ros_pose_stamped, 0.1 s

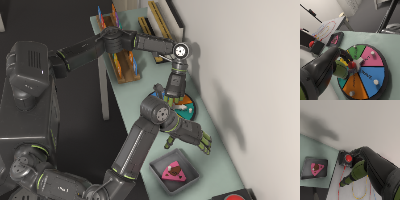R 534 -217 322, 0 0 -100, 100 0 0, 96, tips 15 -12 123, 21 106 124, 4 106 125, -13 107 122, -28 104 102. L 537 179 56, 0 0 -100, 33 94 0, 24, tips 16 -28 124, 23 -67 125, 5 -66 125, -10 -43 56, -22 -42 51. Camera 340 -1017 1478, 6 65 -76, 100 -7 2
right_pose: {position: {x: 0.5345, y: -0.2175, z: 0.3215}, orientation: {x: -0.707, y: -0.707, z: 0.001, w: 0.000}}
right_gripper: {position: 0.0960}
right_thumb: {thumb_x: 0.0150, thumb_y: -0.0120, thumb_z: 0.1231}
right_index: {index_x: 0.0211, index_y: 0.1056, index_z: 0.1242}
right_middle: {middle_x: 0.0039, middle_y: 0.1062, middle_z: 0.1253}
right_ring: {ring_x: -0.0126, ring_y: 0.1067, ring_z: 0.1216}
right_little: {little_x: -0.0282, little_y: 0.1043, little_z: 0.1022}
left_pose: {position: {x: 0.5372, y: 0.1792, z: 0.0564}, orientation: {x: -0.166, y: -0.986, z: -0.001, w: 0.000}}
left_gripper: {position: 0.0236}
left_thumb: {thumb_x: 0.0161, thumb_y: -0.0281, thumb_z: 0.1239}
left_index: {index_x: 0.0233, index_y: -0.0674, index_z: 0.1251}
left_middle: {middle_x: 0.0053, middle_y: -0.0659, middle_z: 0.1245}
left_ring: {ring_x: -0.0104, ring_y: -0.0432, ring_z: 0.0557}
left_little: {little_x: -0.0220, little_y: -0.0417, little_z: 0.0508}

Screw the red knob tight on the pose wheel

right_pose: {position: {x: 0.5338, y: -0.2173, z: 0.3220}, orientation: {x: -0.707, y: -0.707, z: 0.001, w: 0.000}}
left_pose: {position: {x: 0.5361, y: 0.1791, z: 0.0551}, orientation: {x: -0.166, y: -0.986, z: -0.001, w: 0.005}}
left_gripper: {position: 0.0256}
left_thumb: {thumb_x: 0.0163, thumb_y: -0.0276, thumb_z: 0.1233}
left_index: {index_x: 0.0232, index_y: -0.0692, index_z: 0.1248}
left_middle: {middle_x: 0.0054, middle_y: -0.0675, middle_z: 0.1243}
left_ring: {ring_x: -0.0102, ring_y: -0.0427, ring_z: 0.0558}
left_little: {little_x: -0.0213, little_y: -0.0409, little_z: 0.0514}
